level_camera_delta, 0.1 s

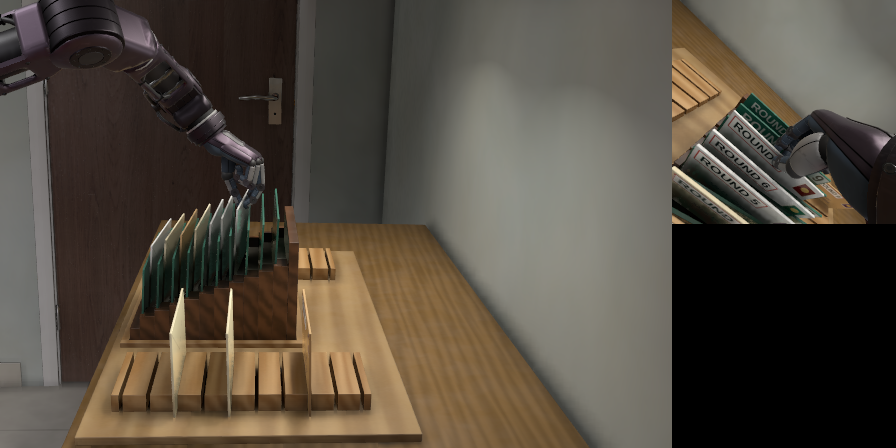R -136 312 1272, 4 100 -2, 100 -4 7, 0, tips 12 33 104, 20 45 106, 5 44 106, -8 36 47, -18 35 43. Base. Camera 521, 1 26 96, 100 -4 0

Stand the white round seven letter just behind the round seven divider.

R501501501502498501500t501512496i499495498m500493497r500500500l500500500 B500500500
